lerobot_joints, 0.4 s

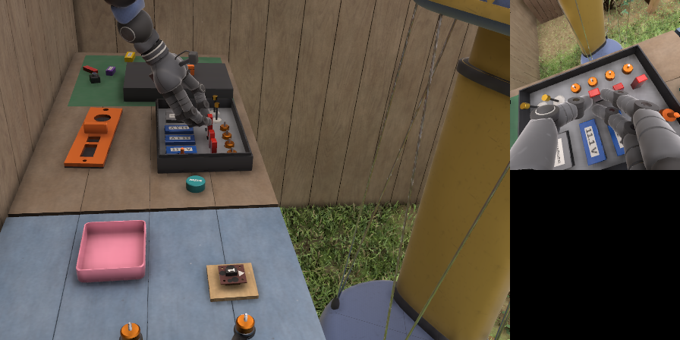R joints 74 54 -109 93 -75 20 82, 533 -386 876, -52 24 -82, 66 72 -20, 5, tips 0 -16 176, 15 18 178, -15 6 177. Torso joints 911. Base. Camera 1038 614 1412, -48 -71 -52, -85 52 7
{"j1.pos": 74.4, "j2.pos": 54.1, "j3.pos": -108.8, "j4.pos": 93.3, "j5.pos": -75.2, "j6.pos": 20.1, "j7.pos": 82.2, "grip.pos": 3, "thumb_x.pos": 0.0, "thumb_y.pos": -15.6, "thumb_z.pos": 176.2, "index_x.pos": 15.2, "index_y.pos": 17.6, "index_z.pos": 178.4, "middle_x.pos": -15.2, "middle_y.pos": 6.4, "middle_z.pos": 176.9, "t1.pos": 910.9, "forward.pos": 0.0, "left.pos": 0.0, "turn_left.pos": 0.0}

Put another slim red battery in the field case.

{"j1.pos": 75.8, "j2.pos": 54.3, "j3.pos": -112.0, "j4.pos": 93.3, "j5.pos": -71.8, "j6.pos": 21.0, "j7.pos": 83.3, "grip.pos": 0, "thumb_x.pos": 0.0, "thumb_y.pos": -13.1, "thumb_z.pos": 175.1, "index_x.pos": 15.2, "index_y.pos": 12.8, "index_z.pos": 176.6, "middle_x.pos": -15.2, "middle_y.pos": 6.6, "middle_z.pos": 176.8, "t1.pos": 910.6, "forward.pos": 0.0, "left.pos": 0.0, "turn_left.pos": 0.0}
